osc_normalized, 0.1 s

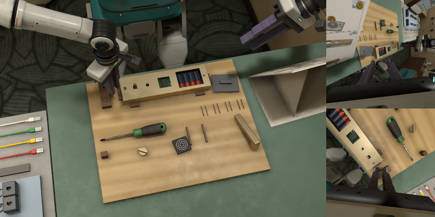R 360 -140 885, 0 1 -100, 71 -70 -1, 14. L 349 273 992, 0 -71 -71, 0 -71 71, 43. Base. Camera 957 -140 1904, -43 12 -89, 21 98 3

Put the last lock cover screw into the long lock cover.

[0.017, -0.047, 0.000, 0.000, 0.000, 0.000, 0.78, 0.000, 0.000, 0.000, 0.000, 0.000, 0.000, 0.34, 0.000, 0.000, 0.000]
